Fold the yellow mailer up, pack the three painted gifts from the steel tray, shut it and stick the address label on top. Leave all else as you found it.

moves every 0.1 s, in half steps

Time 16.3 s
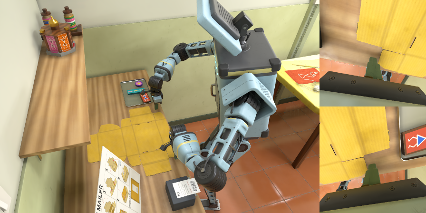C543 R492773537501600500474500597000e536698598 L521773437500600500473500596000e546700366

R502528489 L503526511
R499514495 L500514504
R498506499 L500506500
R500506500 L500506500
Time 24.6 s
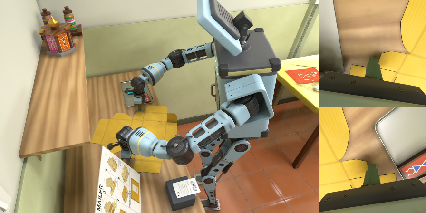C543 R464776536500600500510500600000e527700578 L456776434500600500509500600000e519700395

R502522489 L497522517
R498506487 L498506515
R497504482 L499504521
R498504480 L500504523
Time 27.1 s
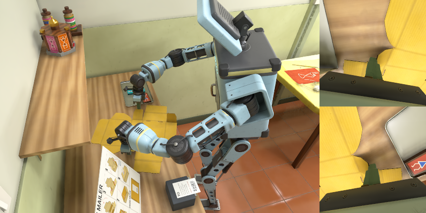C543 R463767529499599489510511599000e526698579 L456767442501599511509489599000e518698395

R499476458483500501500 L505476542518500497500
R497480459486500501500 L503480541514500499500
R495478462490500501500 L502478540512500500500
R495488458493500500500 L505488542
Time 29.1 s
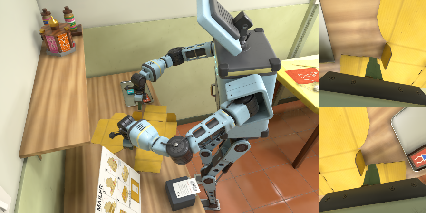C543 R467763527499600491510509599000e526696580 L459763443501600509510491599000e518697393

R552510577508500498500 L535510414490500501500
R558510571508500498500 L541512419493500500500
R559512565 L543512423493500500500
R562518560505500499500 L547516428494500499500e542486444
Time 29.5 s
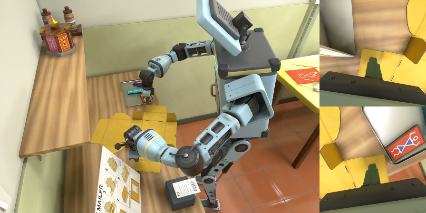C543 R478765541500600496510504599000e534697596 L467765428500600504510496599000e527696380

R561518554505500499500 L546518434496500500500
R554520546505500499500 L542522444496500500500
R549528536504500498500 L541528454496500500500
R539530525 L534530466
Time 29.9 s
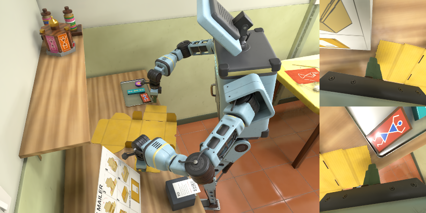C543 R491770552500600499510501600000e542698606 L478771415500600500510500600000e536694370

R530530516 L527530479
R518518508 L516520489
R506506501
hold
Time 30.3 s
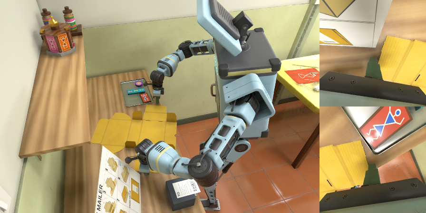C543 R494773553500600499510501600000e545699609 L481774412500600500510500600000e539694368

hold
R497516501 L504516505500498500500
R493528500500498500500 L507528509
R494522494e490504489 L505522512
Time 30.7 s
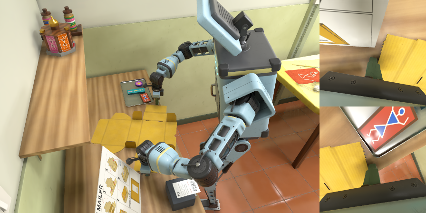C543 R493777554500600499509501600000e545701608 L482777413500600500509500600000e538696369

R496506486 L501506514500498500500
R497504482 L501506522
R497504482 L502506524
R497502485 L500506519
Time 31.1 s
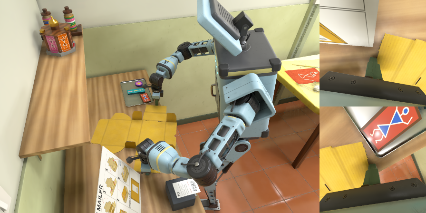C543 R493777552500600501510499600000e543701606 L482777415500600498507502600000e538696370

hold
R497504485497498501500
hold
R497502485 L500504519
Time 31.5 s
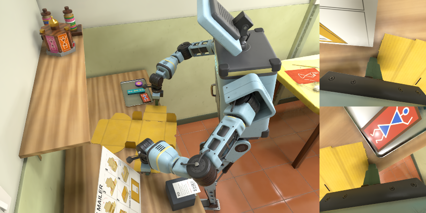C543 R493777552500600502510498600000e543701606 L482777415500600498507502600000e537697370

R497494485 L500496519
R499484483 L501486522
R498472480 L500472523
R498464476 L501464526
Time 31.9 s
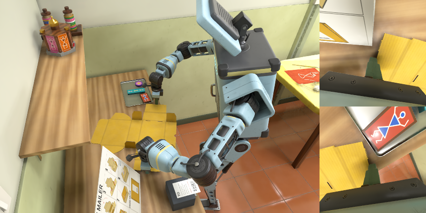C543 R492773551500600502510498600000e543700606 L482773416500600498508502600000e537696369

R500466472 L503468530
R499468469 L503472530
R499472467 L502474532
R498480471 L503480527
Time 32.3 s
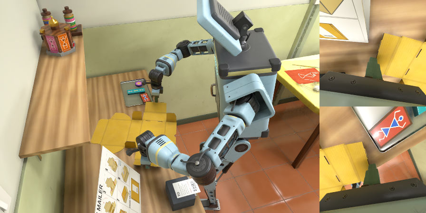C543 R492767549500600502510498600000e541697606 L482767418500600498508502600000e537694369

R502498501 L499496497
R505518531 L498518468e513492487
R504544533 L498546468e510502494
R501560514 L497560485
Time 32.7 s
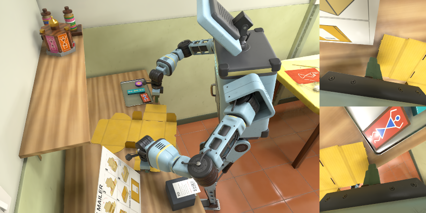C543 R493772553500600500509500600000e544698608 L482773414500600500508500600000e538693368

R501548491 L501548510
R498514476 L500514523
R496482475493500500500 L502482524506500501500
R498466471486498501500 L503466530514502499500
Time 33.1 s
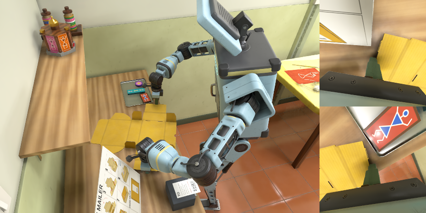C543 R492774551501600498509501600000e544700606 L482774416500600501508499600000e538695369

R499460467482498503500 L503460534519502500500
R499464462480500502500e501490510 L504464537520500498500
R499470458478500501500e499492506 L503470541520500498500
R499474455481498500500 L504476544520500498500
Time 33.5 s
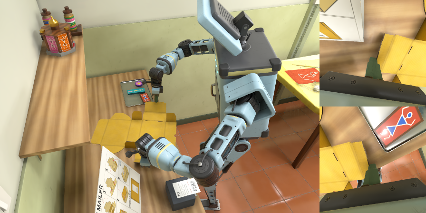C543 R492766545499599486509514599000e544698609 L482766422501599514508486599000e539693367

R498482452484498500500 L505482547517500499500
R496484456487500502500 L503484541512500500500
R497490454 L504492544
R498500457 L504500544
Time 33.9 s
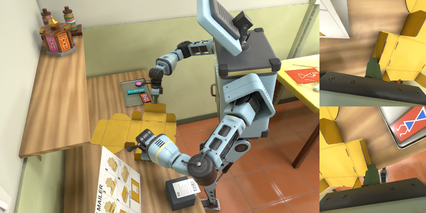C543 R491763536498598480509520598000e542699606 L483763431502598520508480598000e538694368

R498502471 L504502528
R500502496 L501502503
R504504537 L497504461
R507510574 L493512426
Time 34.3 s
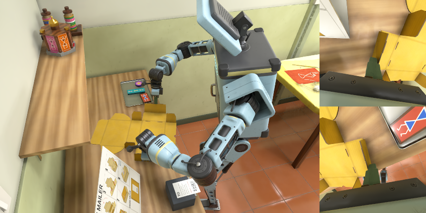C543 R491764539498598480509520598000e543699606 L483764428502598520508480598000e538694369

R507526578500500500500 L493528422
R506544564503500499500 L494544436497500501500
R504554544505500499500 L496552456496500500500e504504498
R502550529505500499500 L497550473496500500500
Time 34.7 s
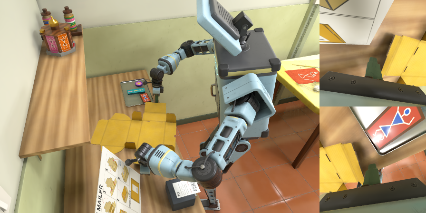C543 R493773551499598482509518598000e549700612 L482774416502598518508481598000e542694366

R501530514 L498530487
L500510496
R500500500
hold
L500502500
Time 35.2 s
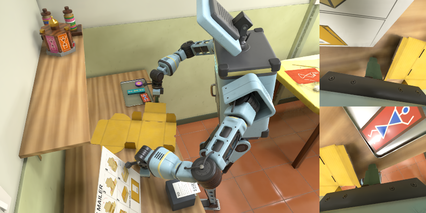C543 R493776553499598483509517598000e550701612 L482776415502598518508482598000e541695366

hold
R496502479e487498487 L501502517
R490504443e469506466 L503504546
R487504423 L505506563
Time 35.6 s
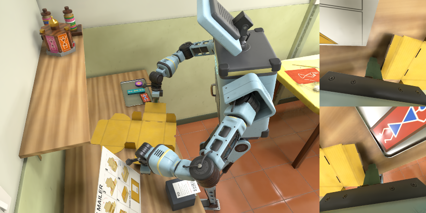C543 R491776545499598483509518598000e546702608 L482777421502598518508482598000e540696368

R492506428 L504504565
R495502446 L505502559500500500500
R498502464 L504502540
R499500478 L503502527
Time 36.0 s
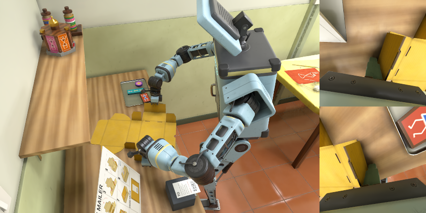C543 R490777534499598483509517598000e541705601 L483777430502599517508483598000e536699372

R500500481 L501502522
R497502485 L501502517
R499502486
hold
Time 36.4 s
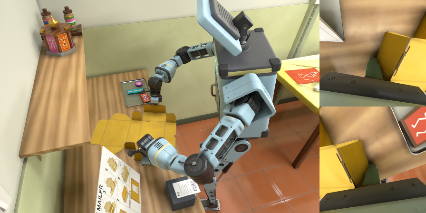C543 R490777534499599484509516598000e541705599 L483777431502599515508484598000e536699373

hold
R499488486 L501488517
R500474484 L501474517
R500462481 L502464520
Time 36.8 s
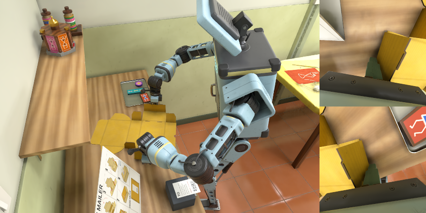C543 R490773533499599484509516598000e540704600 L483773432502599515508484598000e536698373

R499460478 L503462523
R498462476 L501464526
R497466473 L501466526
R498468471e484486491 L502468529
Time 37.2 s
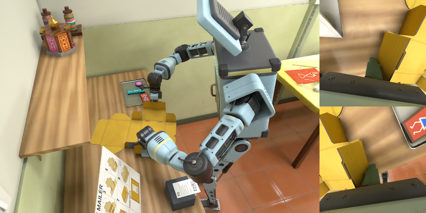C543 R490765529499599483509517598000e538701599 L483765436502599516508484598000e534696372

R498472468 L502470532
R498476464 L504476537
R497482459 L503482541
R497490454 L504490544
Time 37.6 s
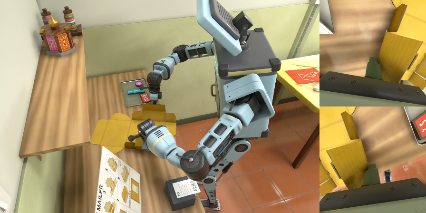C543 R489760521499599483509517598000e534700595 L484761444502599517508483598000e532696375

R495496458 L502494543
R497498473 L502498529
R500500493 L500502507
R503508523 L498510476e509490484
